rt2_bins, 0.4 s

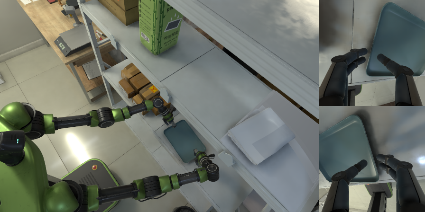R 754 -414 49, 17 24 -95, -30 -91 -29, 23, tips 0 -19 145, 12 19 147, -12 23 146. L 777 -126 43, 15 -26 -95, 5 -96 27, 24, tips 0 21 145, 12 -18 146, -12 -22 146. Camera 300 -444 1288, 36 34 -87, 77 -64 7

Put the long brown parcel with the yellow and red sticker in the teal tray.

0 102 114 148 166 124 114 175 128 127 128 128 125 129 128 122 128 148 135 139 159 89 93 41 128 155 128 128 103 129 128 105 128
